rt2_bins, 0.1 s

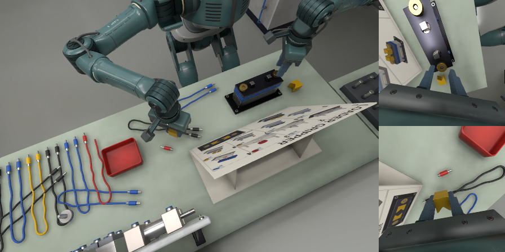R 440 -349 82, 1 1 -100, -72 -70 -1, 31. L 393 68 132, 0 0 -100, -83 56 0, 35. Base. Camera 693 -380 667, -39 13 -91, 40 92 -4

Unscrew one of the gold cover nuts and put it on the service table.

0 128 127 128 128 128 128 252 128 128 128 128 128 128 173 128 128 128
